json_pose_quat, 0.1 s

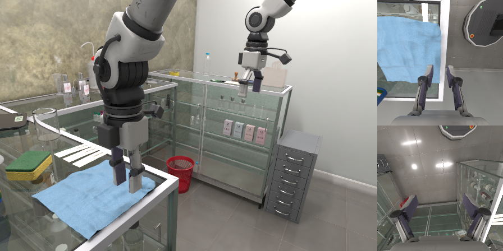R 563 -249 1178, 0 0 -100, 0 100 0, 96. L 599 218 1073, 0 0 -100, -100 -8 0, 31. Camera 275 469 1346, 55 -75 -36, -79 -61 5
{"right": {"position": [0.563, -0.249, 1.178], "rotation": [0.001, 0.000, -1.000, 0.000], "gripper": 0.096}, "left": {"position": [0.599, 0.218, 1.073], "rotation": [0.001, 0.734, -0.680, 0.002], "gripper": 0.031}}

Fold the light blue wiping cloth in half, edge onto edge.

{"right": {"position": [0.564, -0.248, 1.178], "rotation": [0.000, 0.000, -1.000, 0.000]}, "left": {"position": [0.600, 0.219, 1.066]}}
